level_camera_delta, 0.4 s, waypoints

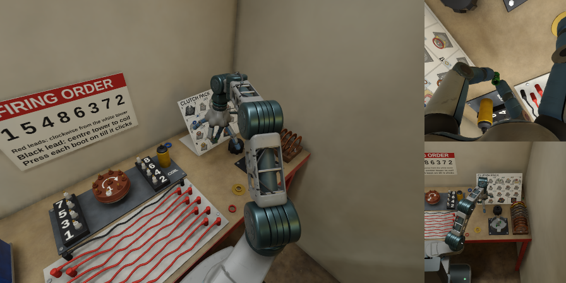R 14 545 672, -9 100 -2, -54 -7 -84, 11, tips 0 -16 157, 116 0 144, 0 14 157, -116 0 144. Base. Camera 1567, 0 64 77, 100 0 0

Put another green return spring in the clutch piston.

R650530486500457498497t500501499i500500500m500499499r500500500 B500500500
